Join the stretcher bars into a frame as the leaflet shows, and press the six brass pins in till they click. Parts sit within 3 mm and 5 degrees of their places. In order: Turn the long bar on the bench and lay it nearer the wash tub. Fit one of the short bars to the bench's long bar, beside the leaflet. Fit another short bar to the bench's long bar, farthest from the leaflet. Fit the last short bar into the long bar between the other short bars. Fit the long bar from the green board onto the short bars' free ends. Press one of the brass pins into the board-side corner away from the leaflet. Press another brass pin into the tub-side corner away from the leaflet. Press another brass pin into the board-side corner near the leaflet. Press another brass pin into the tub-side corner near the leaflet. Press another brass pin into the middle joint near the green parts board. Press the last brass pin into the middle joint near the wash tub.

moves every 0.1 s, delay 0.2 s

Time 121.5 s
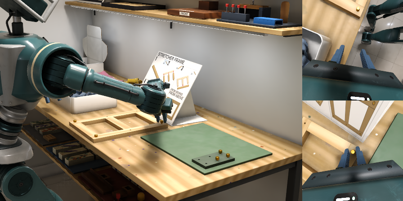C516 R514657700514584553596500474025e503603596 L391645728529591469427499431049e303582732

R501491502
R501485503
R500488503
hold
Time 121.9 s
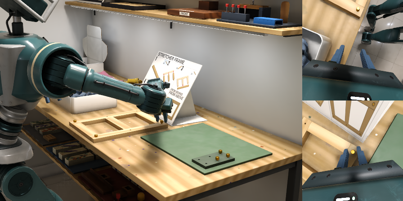C516 R514654701514584553596500474026e503602597 L391645728529591469427499431049e303582732

R500500500
R500500500500500500482
hold
hold
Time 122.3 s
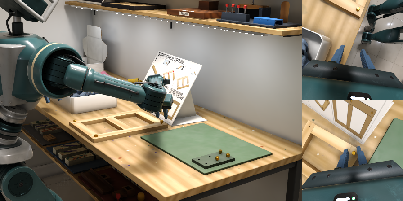C516 R514652701514584553596500474026e504602597 L391645728529591469427499431049e303582732

hold
hold
hold
hold
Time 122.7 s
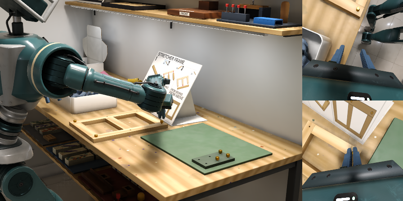C516 R514652701514584553596500474005e504602597 L391645728529591469427499431049e303582732

R500503500
R500506500
R500508499
R500508499
R500508500
R500511499
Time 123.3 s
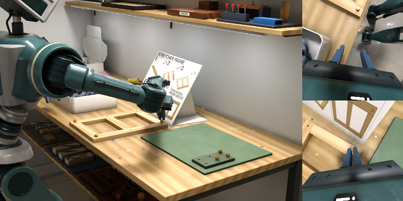C516 R514654701514584553596500474005e503603597 L391645728529591469427499431049e303582732

R500512499
R500512498
hold
R500508499
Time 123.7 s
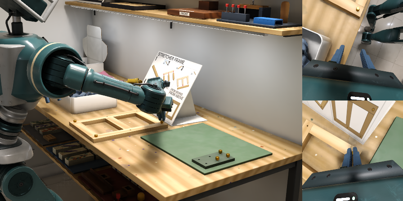C516 R514655702515583554597500474005e503603597 L391645728529591469427500431049e303582732

R500500498
R500494498
R500493499
hold
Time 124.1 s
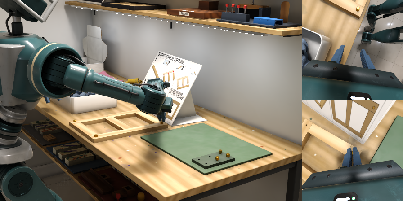C516 R514656701514583553597500474005e503603597 L391645728529591469427499431049e303582732

hold
hold
R503491493500502500500
R508484484500505500504e505489486
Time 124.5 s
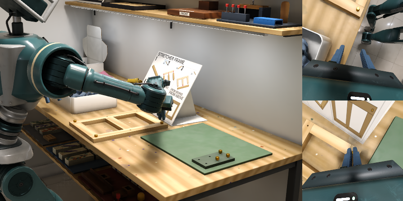C516 R514654701514584553596500474005e503603597 L391645728529591469427499431049e303582732

R517485469499511501500
R522494457498515502500
R525499449498517502500
R525499448499518501504
